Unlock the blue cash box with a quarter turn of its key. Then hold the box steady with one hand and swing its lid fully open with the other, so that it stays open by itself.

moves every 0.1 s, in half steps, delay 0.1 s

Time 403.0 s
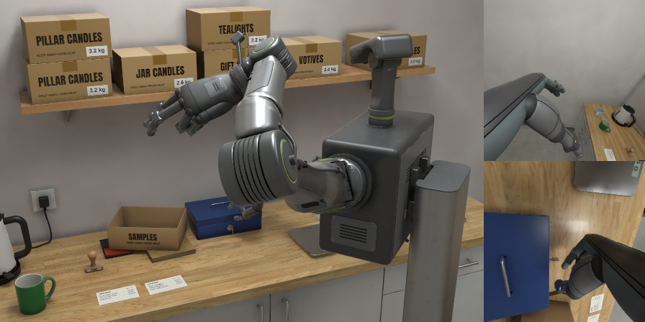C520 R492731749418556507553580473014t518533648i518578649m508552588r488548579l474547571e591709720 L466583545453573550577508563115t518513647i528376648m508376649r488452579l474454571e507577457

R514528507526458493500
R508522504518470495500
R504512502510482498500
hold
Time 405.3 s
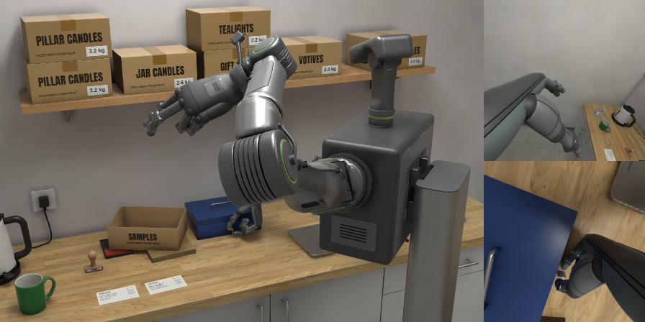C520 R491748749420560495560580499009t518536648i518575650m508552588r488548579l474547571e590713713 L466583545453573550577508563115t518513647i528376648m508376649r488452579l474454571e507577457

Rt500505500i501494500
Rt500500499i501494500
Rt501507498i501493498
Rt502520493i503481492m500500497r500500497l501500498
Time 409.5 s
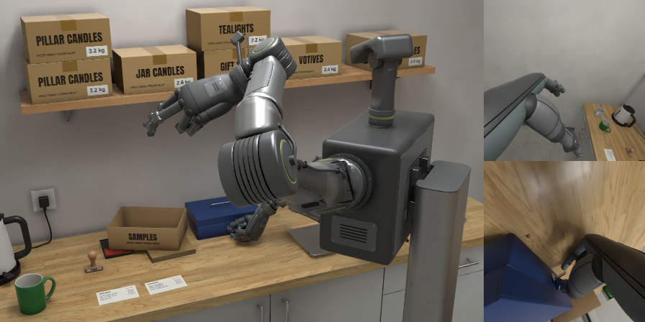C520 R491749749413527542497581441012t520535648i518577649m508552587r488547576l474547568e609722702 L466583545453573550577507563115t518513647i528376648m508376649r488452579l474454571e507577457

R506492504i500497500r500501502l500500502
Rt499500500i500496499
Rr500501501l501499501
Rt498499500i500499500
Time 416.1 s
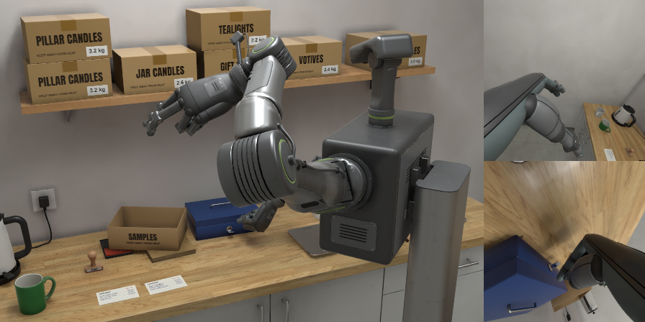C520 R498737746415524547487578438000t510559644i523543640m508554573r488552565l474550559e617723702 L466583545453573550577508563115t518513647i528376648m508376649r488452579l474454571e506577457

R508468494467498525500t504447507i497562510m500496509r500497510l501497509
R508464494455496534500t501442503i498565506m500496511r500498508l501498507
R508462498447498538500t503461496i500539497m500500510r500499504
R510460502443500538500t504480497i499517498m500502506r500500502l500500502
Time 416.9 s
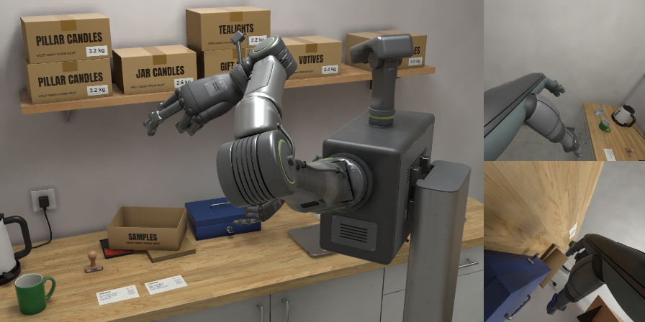C520 R500726745409516538467527410076t516492648i519620649m508552588r488549576l474547569e630717712 L466583545453573550577508563115t518513647i528376648m508376649r488452579l474454571e506578458

R513458516441516534500t501500500i499499501l501500501
R513460516441518534500r500499501l500499501
R511462516441522532500r500499501
R506464514441524530500
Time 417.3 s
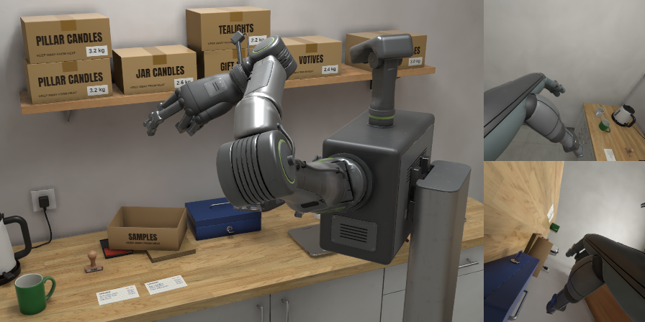C520 R502719748410512541457488410075t517492648i518619649m508552588r488548578l474546571e634716712 L466583546453573550577508563115t518513647i528376648m508376649r488452579l474454571e506578458

R502470512443528528500
R500474510443530528500
R494478508443532526500
R490482506445534526500
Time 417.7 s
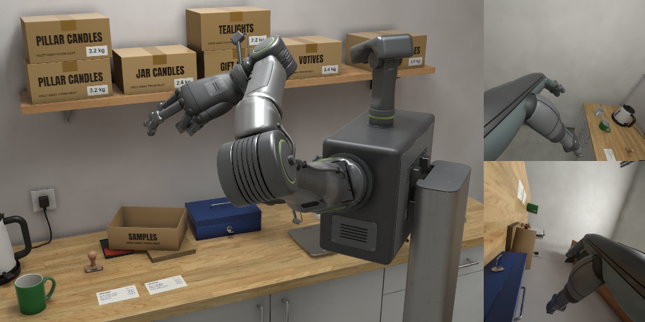C520 R502714751415515550449453428075t517492648i518619650m508552588r488548578l474546571e635719707 L466583545453573550577508563115t518513647i528376648m508376649r488452579l474454571e506578458

R486484506445536522500
R484486507447538522500
R480484509447540520500
R480484511447542520500
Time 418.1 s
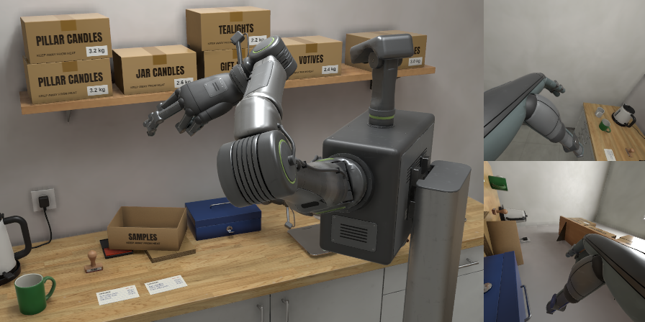C520 R500712753424523561445427459075t517492648i518619650m508552588r488548578l474546571e631724697 L466583545452573550577508563115t518513647i528376648m508376649r488452579l474454571e506578458

R481482515447542518500
R483484517447540518500
R485484519445538518500
R487484522445538518500
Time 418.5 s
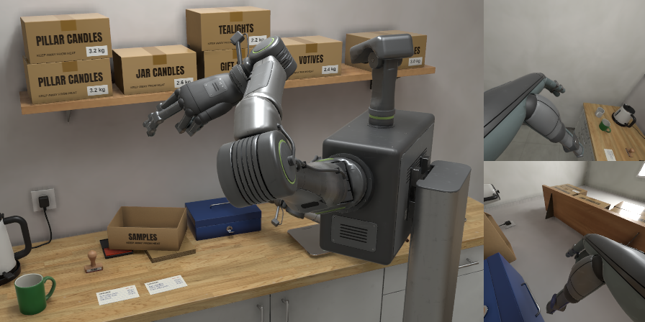C520 R497710756436537568448415497075t517492648i518619650m508552588r488548578l474546571e622728686 L466583545452573550577508563115t518513647i528376648m508376649r488452579l474454571e506578458

R489488526441534516500
R489492528439530516500
R491500528436524514500
R489506528436518514500
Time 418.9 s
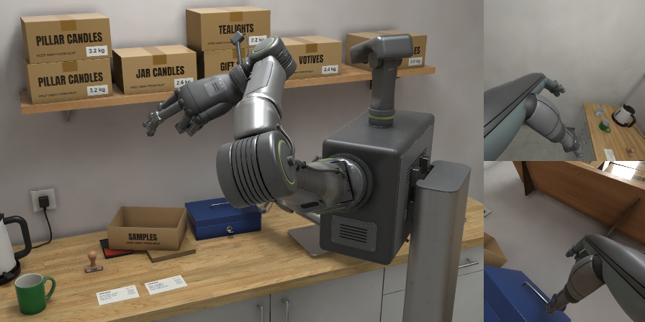C520 R495710760444554563459416536075t517492648i518619650m508552588r488548578l474546571e612729684 L466583545453573550577507563115t518513647i528376648m508376649r488452579l474454571e506578458

R489510530434510512500
R489514528432502508500
R491516526432496506500
R491520524432490502500
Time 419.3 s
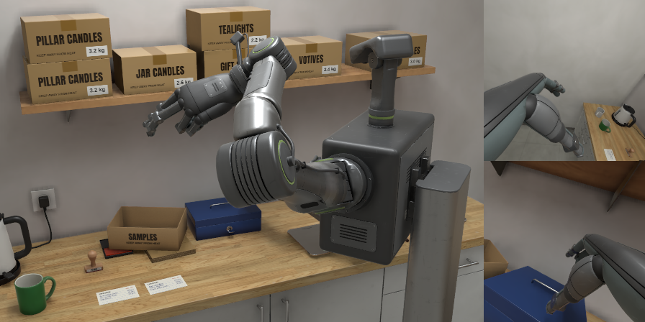C520 R492713764443571541466434567075t517492648i518619650m508552588r488548578l474546571e606726692 L466583545453573550577507563115t518513647i528376648m508376649r488452579l474454571e506578458

R493520520434488500500
R495520516438488496500
R498520512446490494500
R498516508454492494500
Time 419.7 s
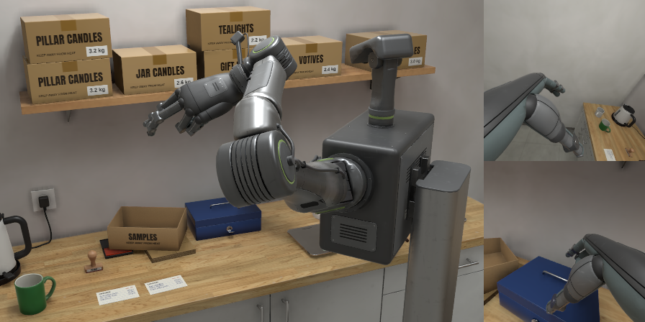C520 R490717765442581508461463585075t517492648i518619650m508552588r488548578l474546571e607719709 L466583546453573550577508563115t518513647i528376648m508376649r488452579l474454571e506578458

R498514506466494495500
hold
hold
hold
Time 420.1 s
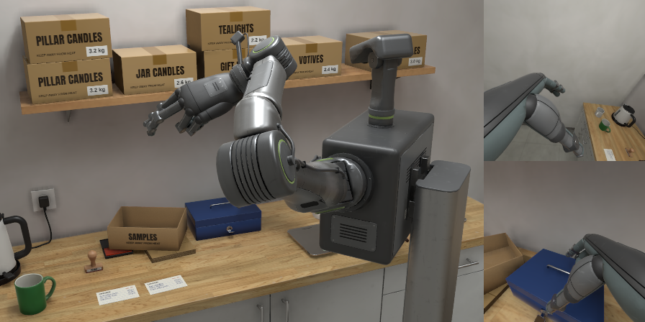C520 R490720766444582492458480588075t517492648i518619650m508552588r488548578l474546571e607713718 L466583546453573550577508563115t518513647i528376648m508376649r488452579l474454571e506578457

hold
R494516498
R484536497
R478552495
R480556497
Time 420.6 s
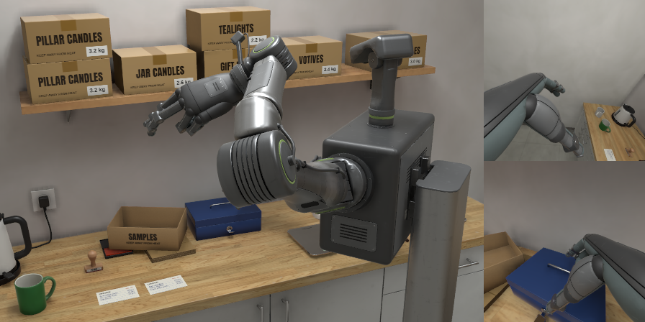C520 R489722765444582491458481588075t517492648i518619650m508552588r488548578l474546571e606714717 L466583545452573550577508563115t518513647i528376648m508376649r488452579l474454571e506578457

R486554496
R494548498
R498538498
R502530500
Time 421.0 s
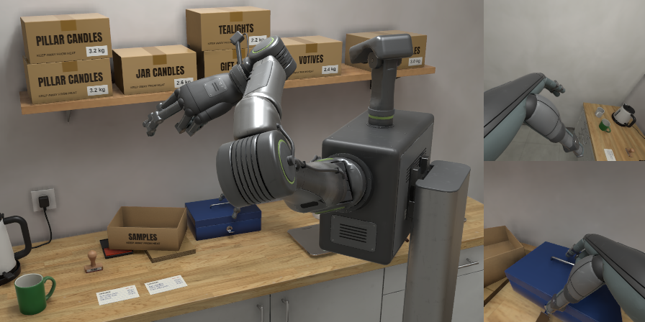C520 R485732765444582491457481588075t517492648i518619650m508552588r488548578l474546571e603716712 L466583545453573550577507563115t518513647i528376648m508376649r488452579l474454571e506578457

R502518500
hold
hold
hold
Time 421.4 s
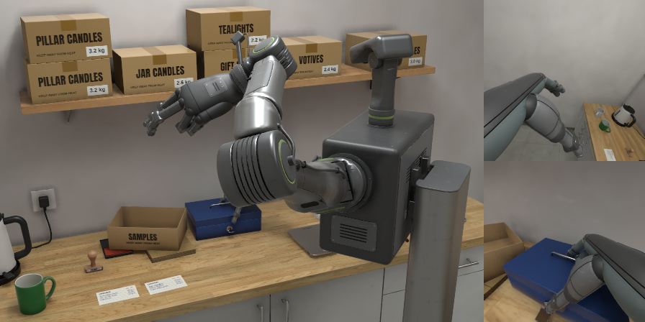C520 R485735765444582491458480588075t517492648i518619650m508552588r488548578l474546571e603717711 L466583545452573550577508563115t518513647i528376648m508376649r488452579l474454571e506578457

hold
Rt501501500 L500512508504500494500t500498501i500504501m500502500
Rt501504500i500497500 L497524516506500488500t500495501i500508501m500505500
Rt500504500 L493534522509502484500t500492501i500510500m500508500e445522518
Rt500503500i500496500 L493536524509502484500t500490501i500510500m500510500e407538531
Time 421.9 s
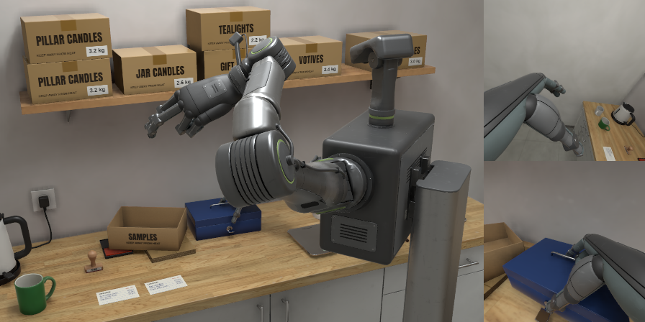C520 R485735765444582492458480588073t518494648i518619649m508552588r488548578l474546571e603717710 L465585547455573551578504563114t518511647i528381650m508378649r488452579l474454571e506577458

R502498500t500503500i500495500 L493536526509502484500t500491500i500509500m500510500e429534523
Rt500503500i499494500 L489538524509502482500t500494500i500505500m500511500e437526524
R504498500t499503499i499493500 L495536524509500482500i500504500m500505500e429534531
R506498500498500500500t500498500i500493501 L499534524509500482500t500498499i500504500m500505500
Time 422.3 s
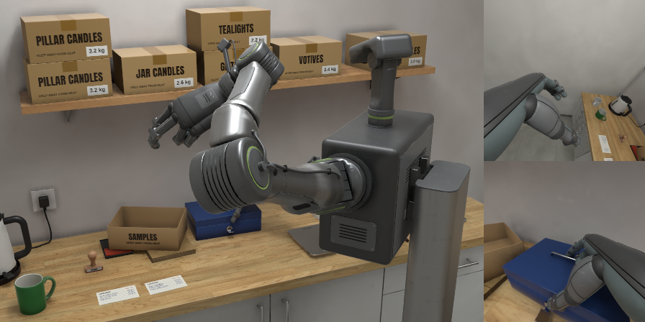C520 R485735765444582492458480588068t518498648i518616649m508552588r488548578l474546571e603717711 L464592551462574555578493562089t518499649i528393649m508391649r488452579l474454571e495582461

R504500500i499493501 L495536526507500482500t500497500i500504500m500504500
Ri499493500 L493538526507500482500t500496500
L493538526507500482500t500497500
Rt500499500 L495540528509500480500t500497500
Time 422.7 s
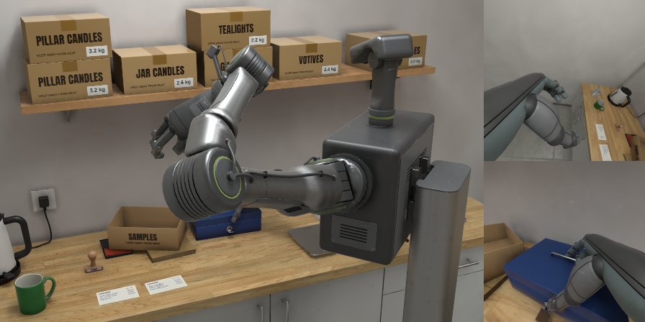C520 R485735765444582492458480588068t518496648i518612649m508552588r488548578l474546571e603717711 L463598556471575559577481561082t518496648i528397649m508397649r488452579l474454571e483588467

R504500500i500492501 L491560542515500469500t500496500
Ri499491501 L486586561521498459500t500496500i500503500m500503500r500500499
Rt500503501i499493501 L483606577524496449500t499500500i501500500m500501500
Rt501517502i501480501m500500498r500500498l501501498 L483616583526496445500t499500500i500499500m500499500
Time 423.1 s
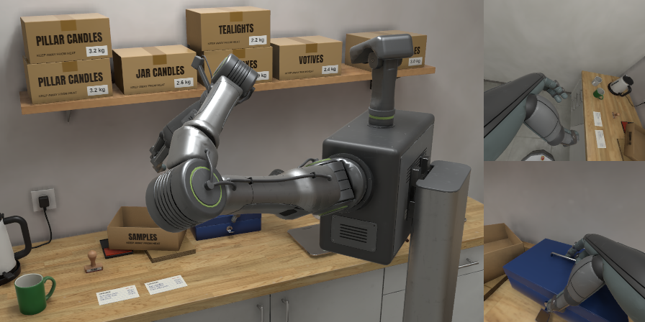C520 R485735765443582492458480588068t518495648i518610649m508552588r488548578l474546571e603717711 L461607563483574565572464559076t518492648i528398649m508398649r488452579l474454571e475596471

Rt501531501i502467498m500500496r500500496l501501497 L487618587526494443500
Rt501536499i502461496l501501497 L493618588524492443500t500499500m500499500
R506502492i502462496m500500496r500500496l501501497 L497618588522490441500
R509500482m500500496r500500497l501501497 L499618590522488441500
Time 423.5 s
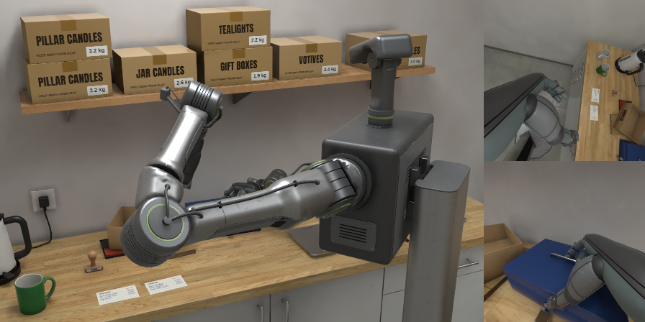C520 R485735765443582492458480588062t518500649i519607649m508552585r488548575l475547568e603717711 L459627578503565576553434553077t517492648i528397649m508397649r488452578l474454571e459620484

R517498465m500500496r500500497l500501497 L501618592520486443500
R524498445m500500496r500501497l500500497 L505616592520484443500
R530496429 L509616592518482443500
R535496417m500500497r500501497l500501497 L511618594516480441500
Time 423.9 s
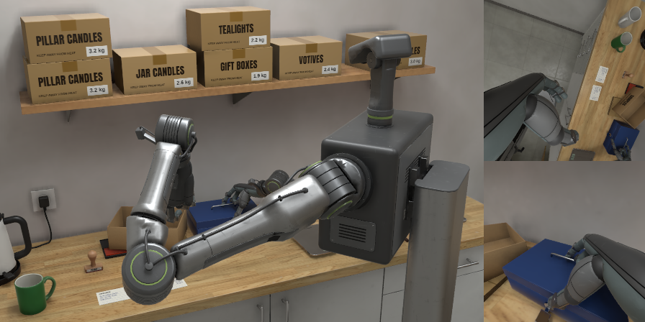C520 R487734761444582492458480589061t518500649i519607649m508552579r488548571l475548564e605719708 L459647594517551584524415546077t518491648i528397649m508397649r488452578l474454571e454652501

R537496411498500500500m500501497r499501497 L513618596514480441500
R539498407498502500500 L516620600512478442500
R539498405 L518620601508476442500
R539498403t503534500m500501499r500502499l500501499 L520620603506476442500
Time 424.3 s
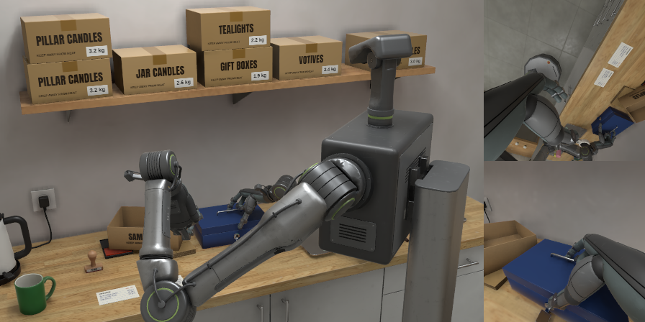C520 R493734747443582492459480589062t517500649i518607649m508553576r488549568l474549561e610725695 L460666611523535591488409538077t518491648i528397649m508397649r488452578l474454571e461682519

R539498403498502498500 L522620603502476444500
R537498405 L524618605498476444500
R535498411498502500500 L526616605494476446500
R529498421498502500500 L528614607492476446500
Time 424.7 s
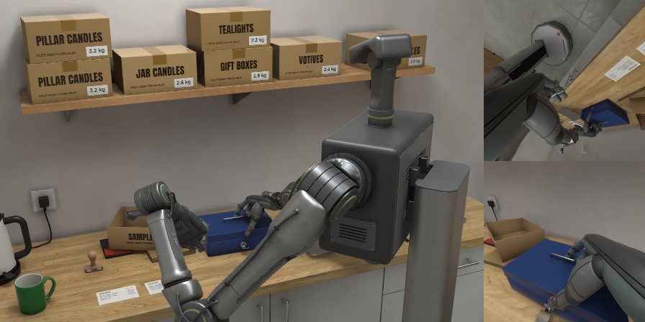C520 R499734731444582493460480590063t517500649i518607649m508554575r488551567l474550560e612730677 L463686629520525595453418532077t518491648i528397649m508397649r488452578l474454571e477705539

R526498433 L530612607488478446500
R520500447498502498500 L532610609484478449500
R515500459 L532608611480480451500
R509500476 L534606611478480451500
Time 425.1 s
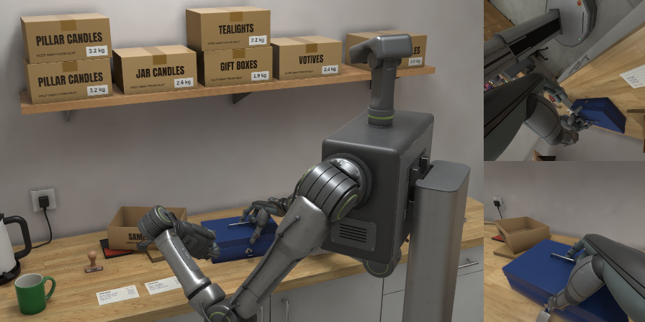C520 R504734719443582494462480590063t517499649i518607649m508554575r488551567l474550560e613732659 L467705647516524596426439528077t518491648i528397649m508397649r488452578l474454571e493716558

R506500488498500500500 L534604613476480453500
L534600613472480453500
L532594613470482455500
L530584605469482459500
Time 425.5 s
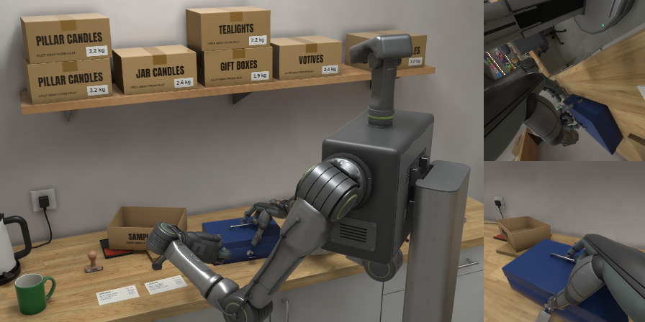C520 R505734716443582494462480590063t517500649i519607649m508554575r488551567l474550560e612732654 L473724666514532594409467524077t518491648i528397649m508397649r488452578l474454571e503717574

L525574593469482465500
L521558579473484471500
L514542562479486479500
Rt504535500 L505524538486492487500
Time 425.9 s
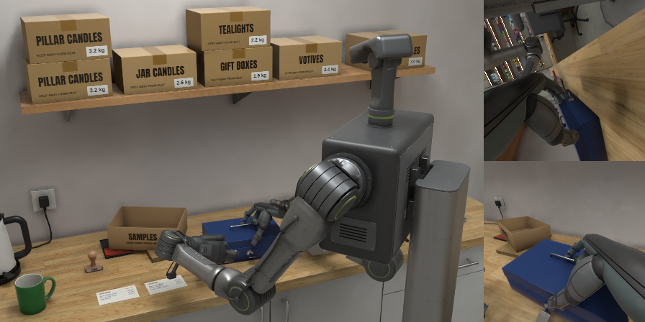C520 R505734716443582494462480590063t518500649i519607649m508554575r488551567l474550560e613732654 L478738683514544589402493519077t518491648i528397649m508397649r488452578l474454571e505713587

hold
hold
hold
Lr500500501
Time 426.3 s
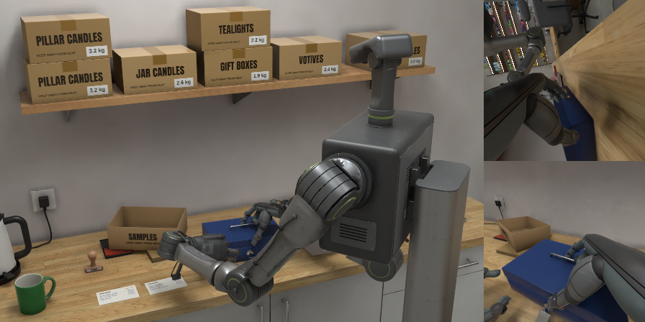C520 R505734716443582494462480590063t518500649i519607649m508554575r488551567l474550560e613732654 L479742688514549586401501516077t518491648i528397649m508397649r488452578l474454571e504710591

L500498498
hold
hold
L500496496
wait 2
L502496498
hold
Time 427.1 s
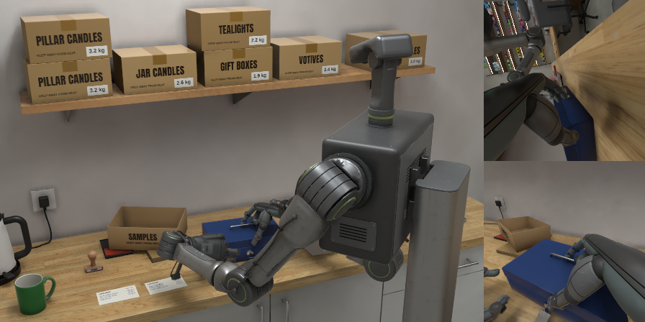C520 R505734716443582494462480590063t518500649i519607649m508554575r488551567l474550560e613732655 L478741688514549586401500516077t518491648i528397649m508397649r488452579l474454571e504710591

hold
L502500500
L504512514500498500500
L507524528
L509530538
L509530538
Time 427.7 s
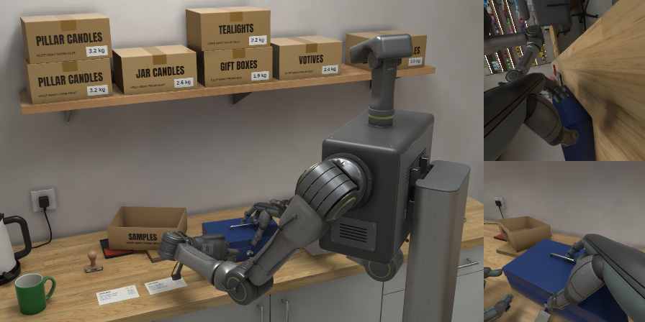C520 R505734716443582494462480590063t518500649i519607649m508554575r488551567l474550560e613732655 L479743690513549586401500515077t518491648i528397649m508397649r488452579l474454571e504709593

L507524532
L505516524
L504510512
L502502506
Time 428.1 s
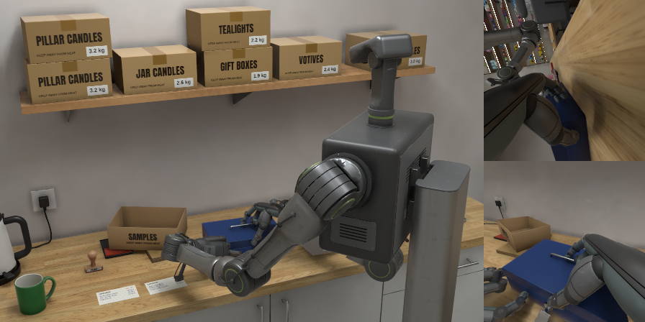C520 R505734716443582494462480590063t518500649i519607649m508554575r488551567l474550560e613732654 L480748696514549586401501515077t518491648i528397649m508397649r488452579l474454571e502706597

hold
hold
Lm499502501
hold
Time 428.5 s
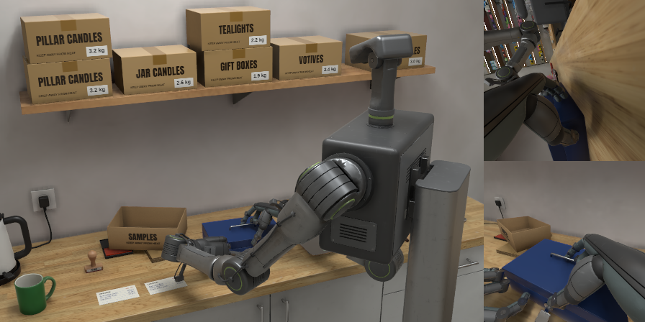C520 R505734716443582494462480590062t518500649i519607649m508554575r488551567l474550560e613732655 L480748697514549586401500516077t518491648i528397649m508396649r488452579l474454571e502705598

Lt500498500i500503500m499504501
R500498496 Lt500494500i500506500m499507500
Lt500491500i500509500m500510500
Lt500490500i500510500m500512500
Lt500502500i500505500
Li500505500m499512500
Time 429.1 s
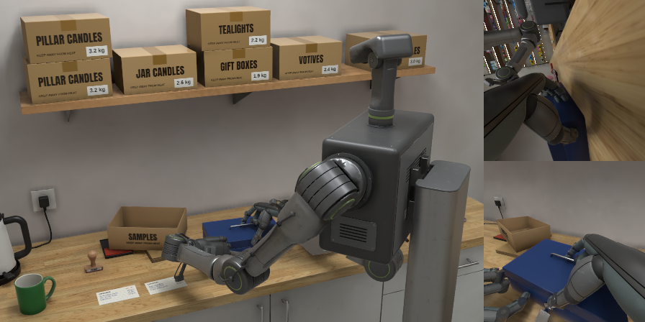C520 R505734716443582494462480590062t518500649i518607649m508554575r488551567l474550560e613732654 L480748697514549586401500516068t518488648i528407649m509398649r488452579l474454571e501705598

Lm499513500
Lt501496500i500502500m499501499r500500499
Lt501493500m499501499r500500496l501499497
Lt501492500i500502500m499502499
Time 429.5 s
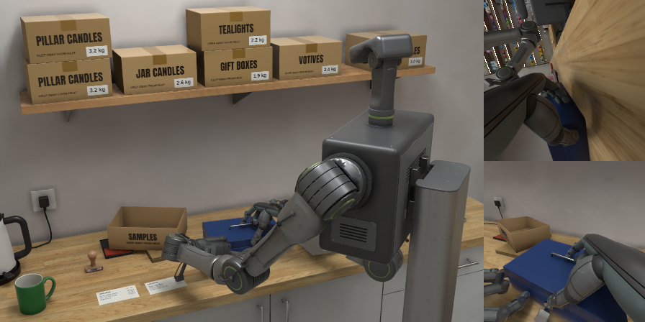C520 R505734716443582495462480590062t519501649i518608649m508554575r488551567l474550560e612732654 L480748697514549586401500516067t517491648i528411649m509401650r488452579l474454571e502705598

Lr500500496l501499497
L502498500r500500496l500500497
R500494496494498498500 Lm499505499l500500497
R500488500488498496500 Lr500499497l500499498
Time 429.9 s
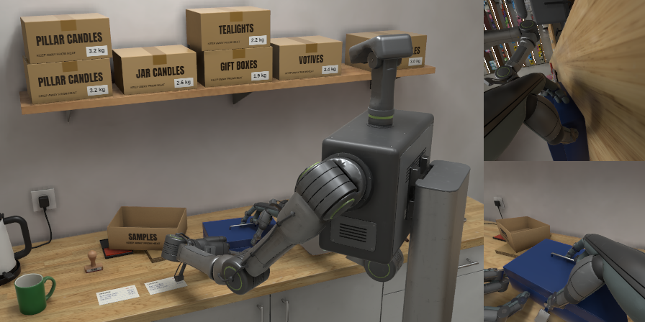C520 R505734716443582495463480590062t519501649i518607649m508554575r488551567l474550560e612732654 L480749697514549586401500516064t518488648i528413649m509399649r488452574l475453567e502705598

R498476506478498495500
R496466510468498495500 L502498502
R495458516460498493500 Lt500494499i500501499m499505500r499498499l500500499
R493452522456498492500
